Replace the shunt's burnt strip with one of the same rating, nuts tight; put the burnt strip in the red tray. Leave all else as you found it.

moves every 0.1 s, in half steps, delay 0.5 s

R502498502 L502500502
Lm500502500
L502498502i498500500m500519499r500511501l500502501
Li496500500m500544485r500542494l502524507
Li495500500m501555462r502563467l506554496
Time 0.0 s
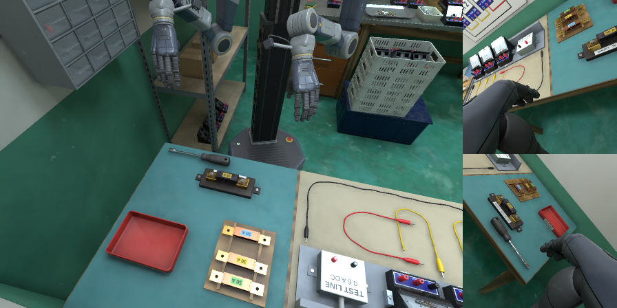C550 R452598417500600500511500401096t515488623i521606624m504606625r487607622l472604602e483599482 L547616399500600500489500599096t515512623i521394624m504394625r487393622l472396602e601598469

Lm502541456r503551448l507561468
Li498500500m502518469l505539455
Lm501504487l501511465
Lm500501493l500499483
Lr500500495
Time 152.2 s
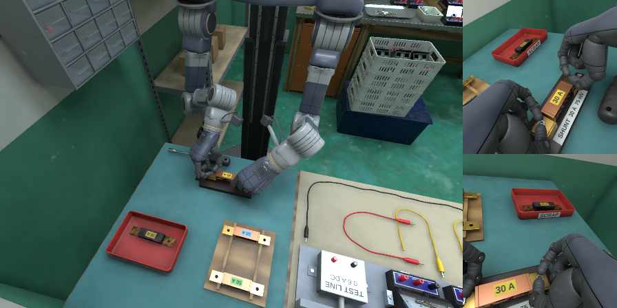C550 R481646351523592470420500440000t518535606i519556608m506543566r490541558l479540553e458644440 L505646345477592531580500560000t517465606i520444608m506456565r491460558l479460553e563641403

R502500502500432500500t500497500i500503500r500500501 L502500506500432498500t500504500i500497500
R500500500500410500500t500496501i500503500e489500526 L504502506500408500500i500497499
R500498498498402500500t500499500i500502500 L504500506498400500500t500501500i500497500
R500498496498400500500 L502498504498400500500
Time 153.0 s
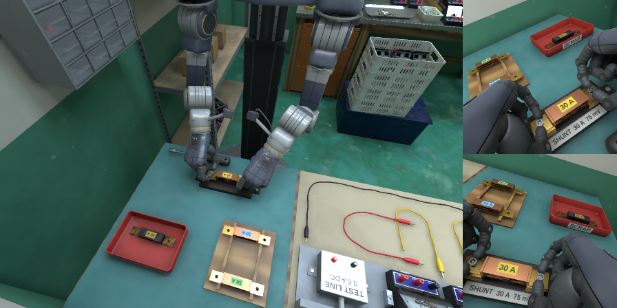C550 R482646352535593488465501406004t518532607i519559609m506544565r490541558l478540552e458644445 L505646346465593514535499594004t517468606i519441608m506457564r491460558l478459553e565644415

Rm500500504r500500504l500500503 Lm500500506r499500504l500501505
R502498502m500500503 Li499500500m500500505r500500503l500500503
Rt500505500i500495500m500500504r500501505l500499505 Lt501496500i500505500m500500504r500500504l500500504
R502500500 L500502500500502498500
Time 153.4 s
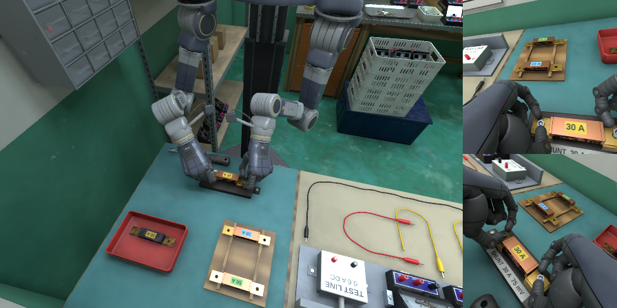C550 R481646352536593511528500404004t518533606i519561608m506544567r490541559l478540553e446640437 L505646345463593490472499596004t517467606i519439609m506457565r491460559l478460553e565645418

R502500500500502500500t500504500 Li500505500
Rt500498500i501495500 L502500502500502500500t500502500i501505500r500500501
R502500500500502500500t500497500i501495500 L502500500t500501499i500502498l500500499
R502500500500504500500t500499499i500499499 L502500500500504500500t500498498i501505497m500500497r500500498l500500498
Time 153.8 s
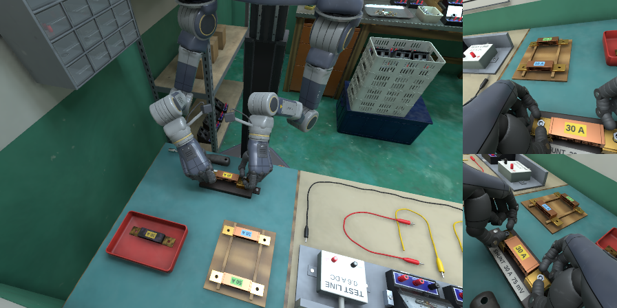C550 R482646352536593511529500404005t518533606i518562608m507543572r490540563l478540557e445639436 L505646345464593489471500596004t517467606i518439608m506457573r490460563l479461558e565645418

R502500504500520500500t500503498i500498498m500500499r500500498l501500499 L500500502500522500500t501494497i501506496r500500497l501500497
R502500506500558500500t501507497i501496497m500500497r500500497l501500497 L500498502500558500500t501496499i501504498m500500497
R502500506500586500500t501507497i501494497 L500500500500586500500t500497499i500503498m500500497r500500497l501499497
R502500508500596500500m500500497r500500497l501500497 L500500500500596502500i501504498m500500497r500500497
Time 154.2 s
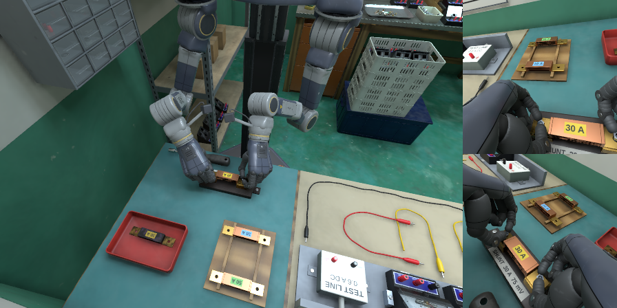C550 R482646352536593511528500404000t518535607i519556608m507543574r490541566l478539560e445639436 L505646345464593489472500596000t518465606i519444609m506457574r490460566l479461560e565645418

R502500506500598502500t501507497i501492496m500500497r500500497l501500497 L498500500500600500500t500496498i501505497m500500497l501499498
R504500506500600502500m500500497 L498498500500600500500i501506497m500500497r500500497l500500498
R504500506498582500500m500500497r500500497l500500498e493494464 L498498500500580502500t500495497m500500497l500500498
R502498504498542500500m500500497l500500498 L500498502498542502500t500494497i501507496m500500497r500499497l500500498
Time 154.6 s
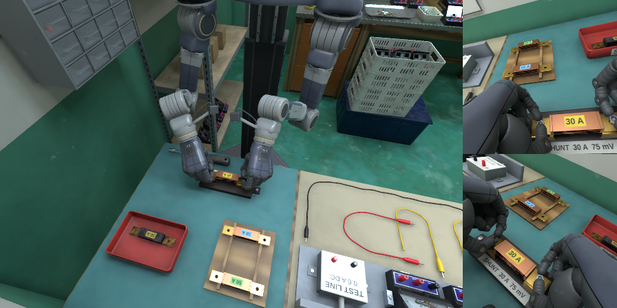C550 R482646352538593500498500400000t517535606i519556608m507544572r490541564l479539558e450642440 L505646345463593501502499600000t518465606i519444608m507457571r490460563l479461557e566645419

Rm500500497r499500497l500500498 Lt500492496i501508496m500500497l500499498
Lm500499498
Rm500500497r500501498l500501499 Lm500499498r499499498
R502500502502486500500t500504498i501495497m500500499r500501499 L502498504500486500500t500496498i501505498m500499500r500499499
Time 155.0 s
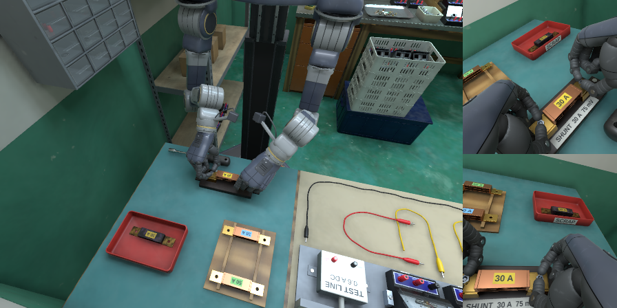C550 R481646351527593474432500427000t517535606i518556608m507544569r491540561l480539555e458644444 L505646345473593526568499573000t518465606i519444608m507457567r490460560l479460554e564643409

R502500502502458500500t500501500i500499500m500500501r500500501l500500501 L502498504500458500500t500500499i500501500m500501501r500500501
R502500502500432500500t500499500i500501500 L504500506500432500500t501502500i500499500l500501501
R502500500500414500500t500497500i500503500 L504500506500412500500t501504501i500497499
R502500498500402500500t500496501i500503500 L504502506502402498500t500502500
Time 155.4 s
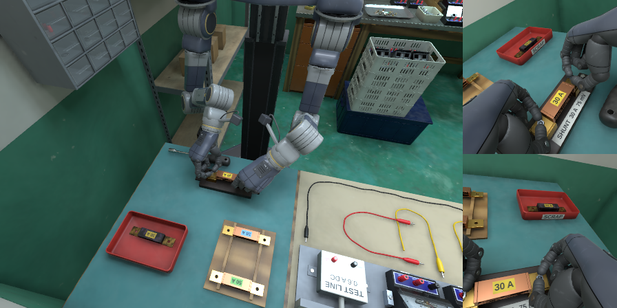C550 R481646351524593471424499435000t518535606i518556608m507544565r490540558l479539553e457644441 L505646345476593528576500565000t518464606i518444608m507456564r490459557l479459552e563642405

R502500496498398500500t500498500 L504500504500398500500t500501500
R500498496498400498500 L502498502498400500500i500499500
R498496498498434498500i500502500m500500503r500500502l500500502 L500496502498432500500i500498500m500500502r500501502l501500502
R498496500498474498500m500500505r500501503 L500496502498472500500m500500506
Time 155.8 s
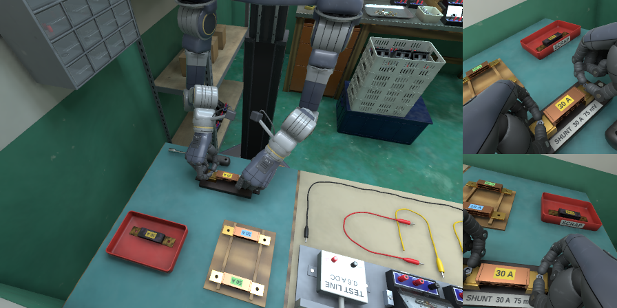C550 R481646352533593483453501411000t518535606i518558608m507544566r490540559l479540553e458644445 L505646346467593518547500588001t518465606i518442609m507457565r490459558l478460552e565644412

R502498502m500500506r500500504 Lm500500506l500499504
Rr500500504l500500502 L502498502m500500506r500500502l500500503
Rr500500502 Lm500499504l500500503
Ri499500499r500500502 Lr500500502
